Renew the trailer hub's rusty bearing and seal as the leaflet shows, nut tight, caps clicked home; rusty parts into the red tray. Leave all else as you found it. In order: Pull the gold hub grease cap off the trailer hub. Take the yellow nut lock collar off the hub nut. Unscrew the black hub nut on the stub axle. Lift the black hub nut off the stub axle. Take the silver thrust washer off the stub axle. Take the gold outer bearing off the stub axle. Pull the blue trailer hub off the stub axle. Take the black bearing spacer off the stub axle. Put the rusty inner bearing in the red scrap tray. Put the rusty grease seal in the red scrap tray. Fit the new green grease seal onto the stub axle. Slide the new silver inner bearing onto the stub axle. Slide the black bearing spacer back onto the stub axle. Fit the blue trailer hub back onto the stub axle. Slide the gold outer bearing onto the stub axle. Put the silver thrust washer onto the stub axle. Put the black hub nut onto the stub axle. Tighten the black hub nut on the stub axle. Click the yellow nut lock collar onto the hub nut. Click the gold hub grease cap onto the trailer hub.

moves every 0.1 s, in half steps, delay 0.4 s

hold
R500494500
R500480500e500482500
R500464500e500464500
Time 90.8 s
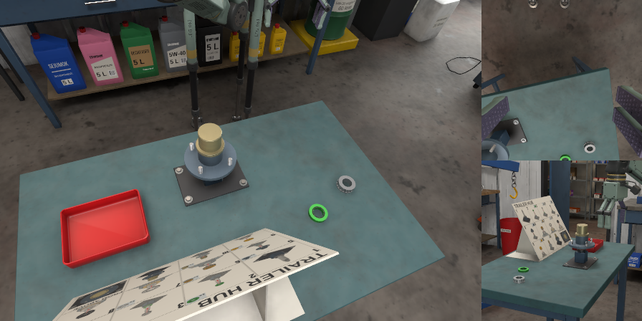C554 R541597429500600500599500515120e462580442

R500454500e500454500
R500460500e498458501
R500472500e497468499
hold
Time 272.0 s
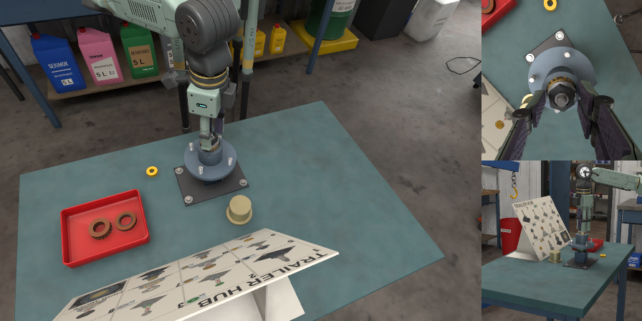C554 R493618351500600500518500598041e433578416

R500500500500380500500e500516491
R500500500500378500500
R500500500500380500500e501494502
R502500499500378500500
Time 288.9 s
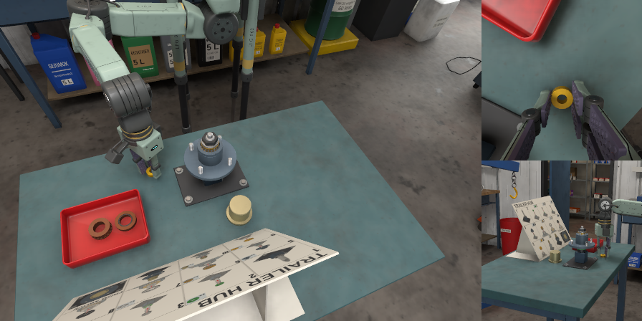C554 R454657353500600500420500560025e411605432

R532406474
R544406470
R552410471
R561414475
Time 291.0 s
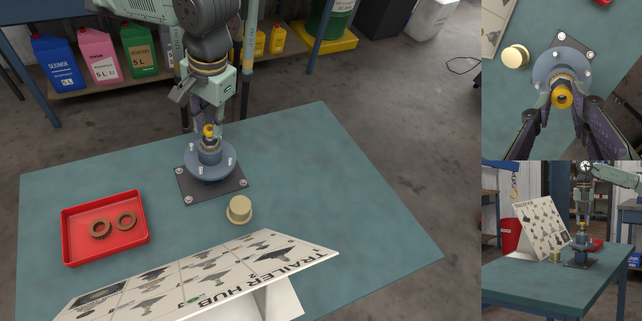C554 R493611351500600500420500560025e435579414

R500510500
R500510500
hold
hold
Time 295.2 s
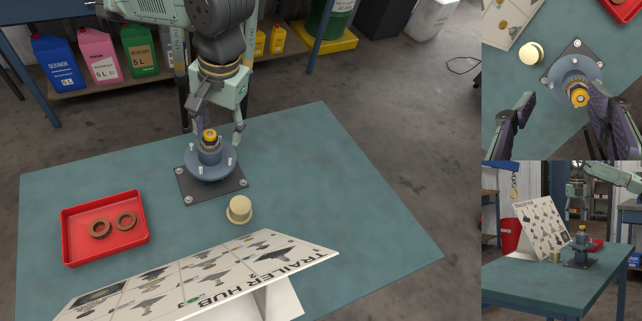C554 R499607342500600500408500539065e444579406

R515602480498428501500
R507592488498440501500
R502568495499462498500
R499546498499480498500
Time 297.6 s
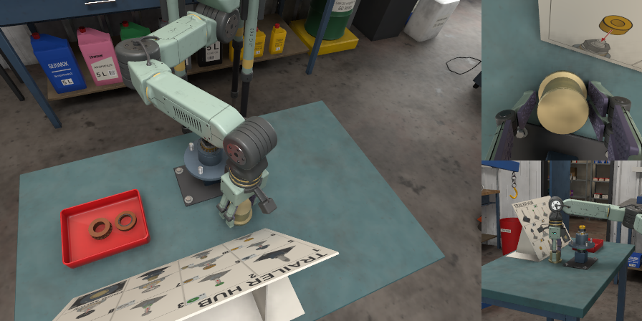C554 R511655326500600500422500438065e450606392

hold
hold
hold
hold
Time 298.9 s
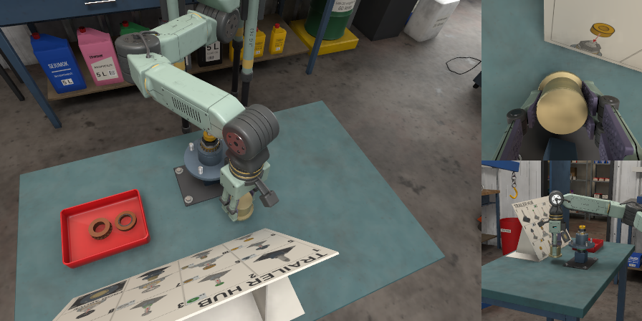C554 R511646326500600500422500437049e451603392

R478402528500492500500e499460516
R473410537500492500500
R462426551501490502500
R454446562501492502500
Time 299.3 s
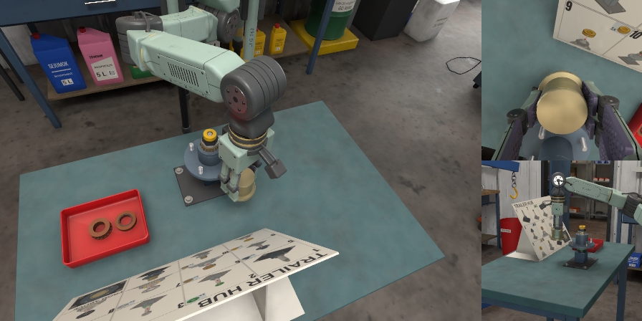C554 R510625328501600500426500432049e454593394

R447470570502494499500
R447494570502494499500e432494552
R459516553e443490552
R474532534503498501500e460498537
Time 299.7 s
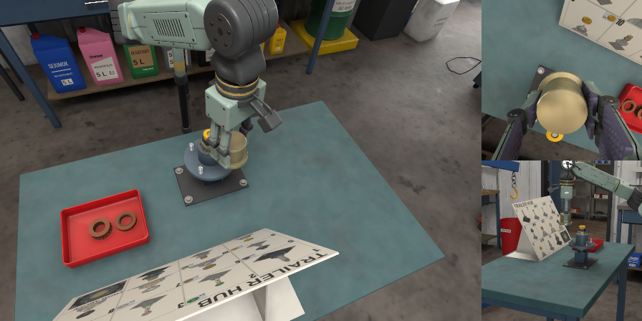C554 R503607337500600499431499428049e451585398

R490546516
R495552504
R498542501
R500528500
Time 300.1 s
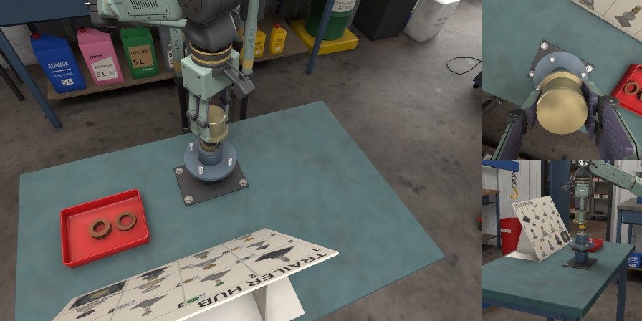C554 R493607350500600499433499425049e437582409

R502512499
R500504500
hold
hold
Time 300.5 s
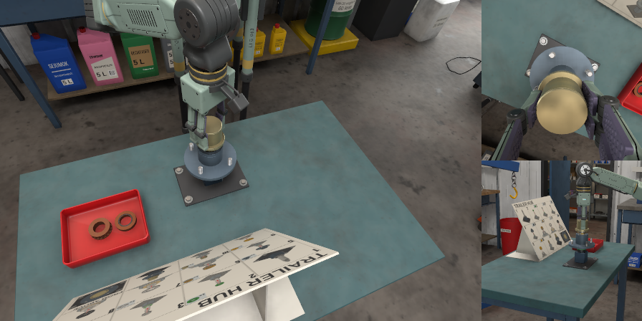C554 R492616351500600500433500425049e433586411

R500500500
R500504500
R498508501
R498512501
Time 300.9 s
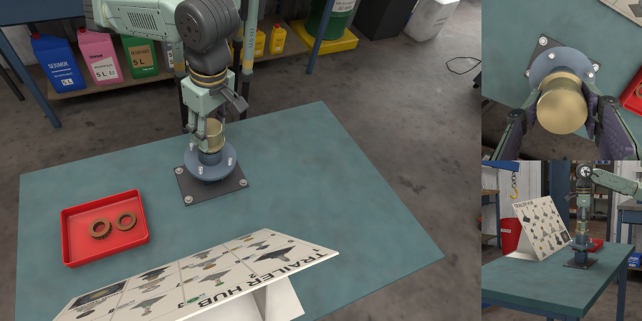C554 R492617351500600500434500425049e432587411

R498512501
R498512501
R500510500
R500508500
R500500500
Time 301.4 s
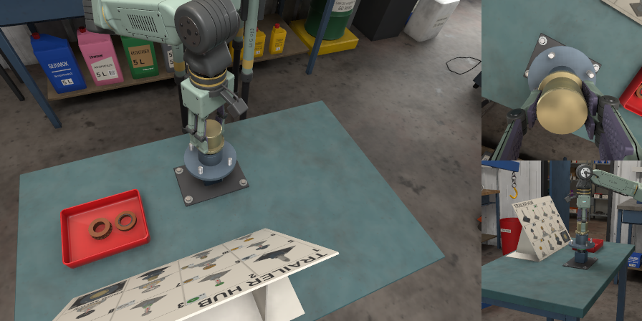C554 R492619351500600500434500425049e432588411

hold
hold
hold
hold
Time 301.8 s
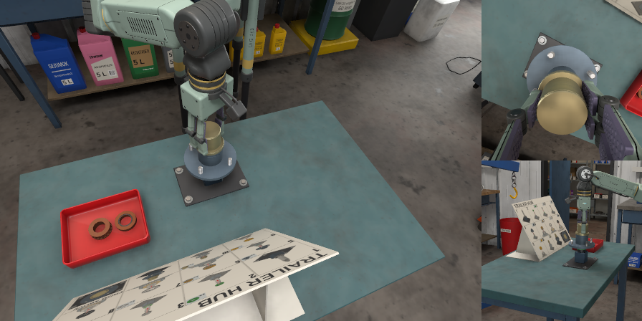C554 R492620351500600500434500425049e431588411

hold
R501502497
hold
R504502498
R503502501
hold
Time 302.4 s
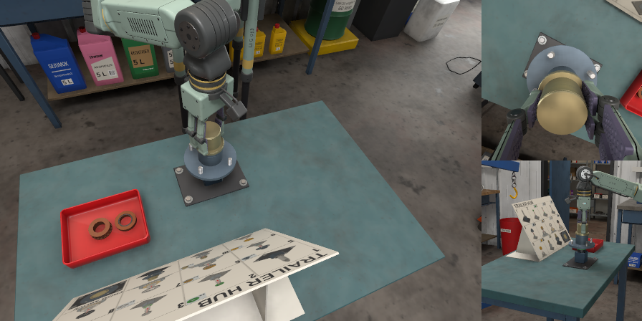C554 R492620351500600500434500425049e431588411

R502500504
R500500504
R497500504
R496500502
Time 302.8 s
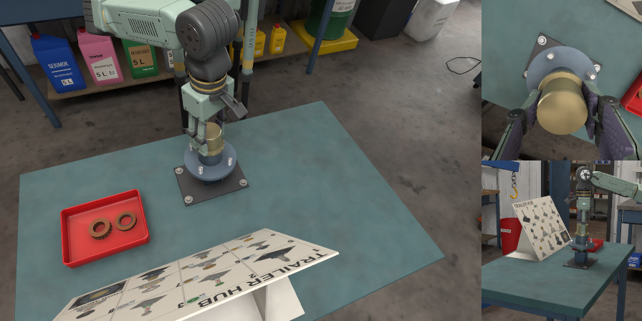C554 R492620351500600500433500425049e432588411

R496500500
hold
R497500499
R499500498
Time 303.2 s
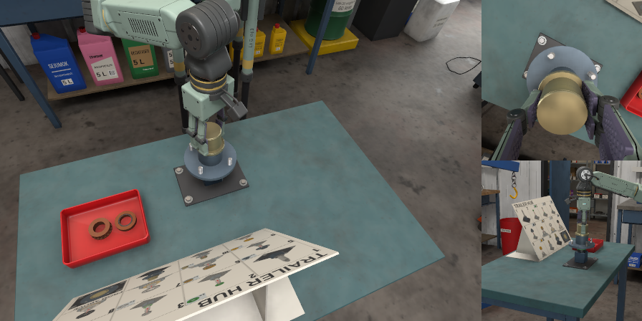C554 R492620351500600500434500425049e431588411

R500500500
hold
hold
hold
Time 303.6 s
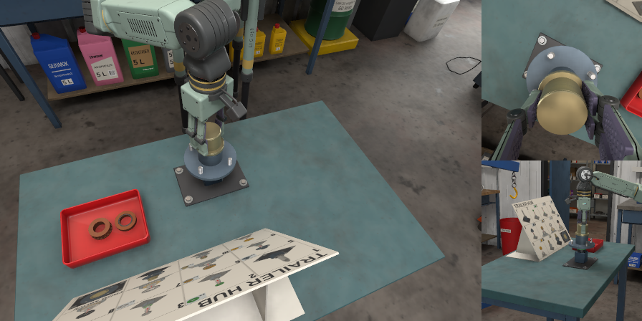C554 R492620351500600500434500425049e431589411

hold
R500502500
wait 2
R500508500
R500516500
R500520500
R498522501
R498526501
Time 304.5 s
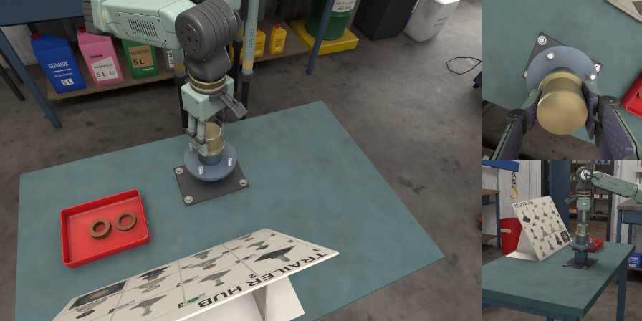C554 R492621351500600500434500425049e431588411

R498528501
hold
R500526500
R500518500
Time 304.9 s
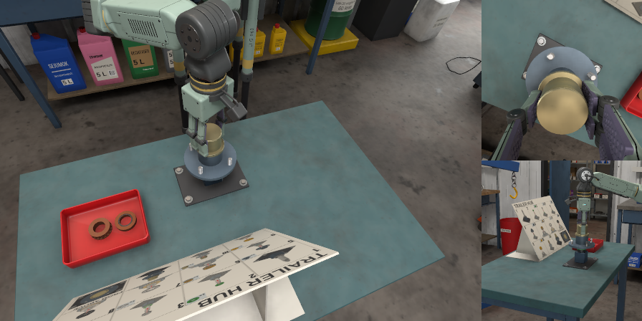C554 R492621351500600499434499425049e431589411

R498510501
R498508501
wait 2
R500502500
R500496500
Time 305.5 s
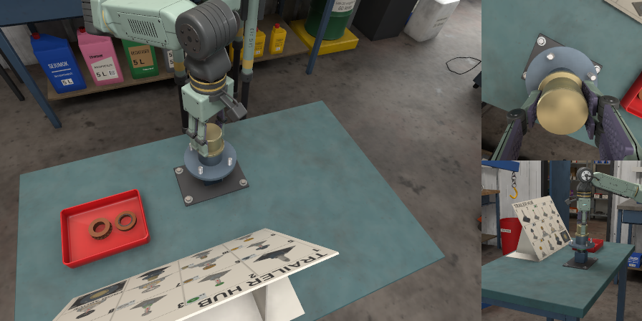C554 R492621351500600499434499425049e431589411

hold
hold
R498496501500500500512
hold
hold
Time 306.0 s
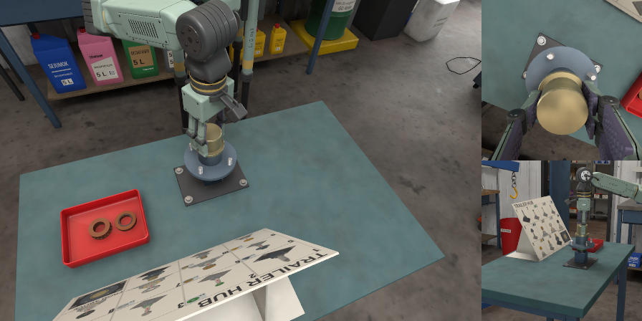C554 R492621351500600500434500425049e431589411

hold
R502498499
R501482502
R501462502500498500519
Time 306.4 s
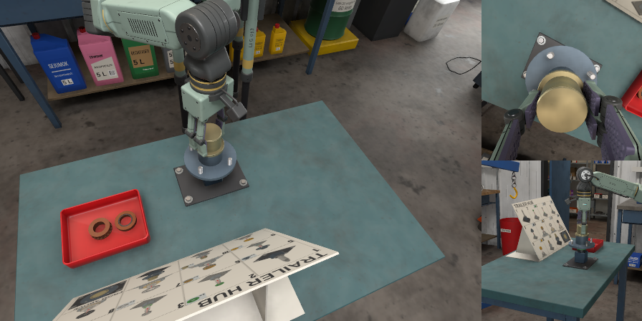C554 R492621351500600499434499425057e431588411

R501444502
R500436504500500500500
R501440521
R500452542
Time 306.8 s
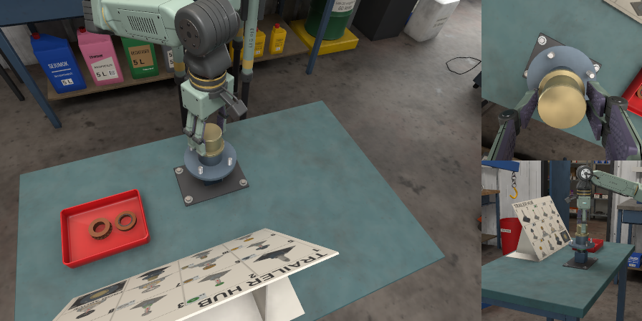C554 R492618351500600500434500425061e432588411

R500464569
R499470587
R501478590
R501486586
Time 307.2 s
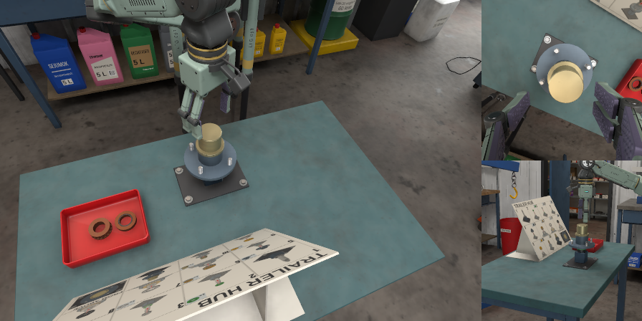C554 R492607353500600500434500425080e434582412

R501502562
R499514536
R501514515
hold
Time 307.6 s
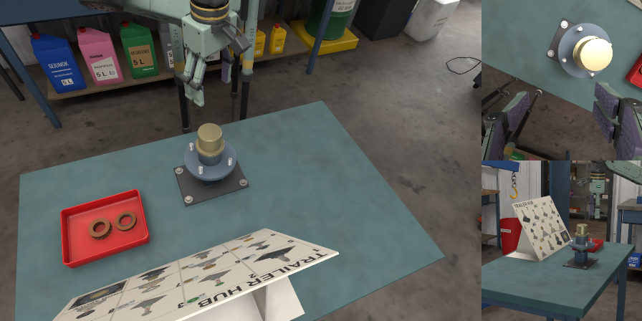C554 R492600371500600499434499425080e429578421

hold
hold
hold
hold
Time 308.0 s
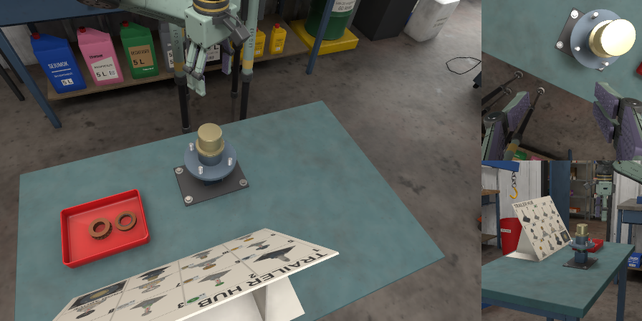C554 R492602378500600499434499425080e425579425

hold
hold
hold
hold
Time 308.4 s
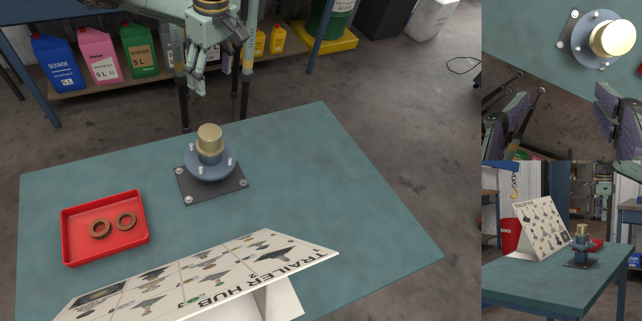C554 R492602378500600500434500425080e425579425

hold
hold
hold
hold
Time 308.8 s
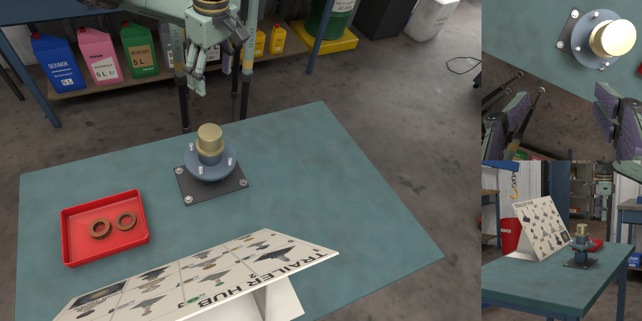C554 R492602378500600500434500425080e425579425

done
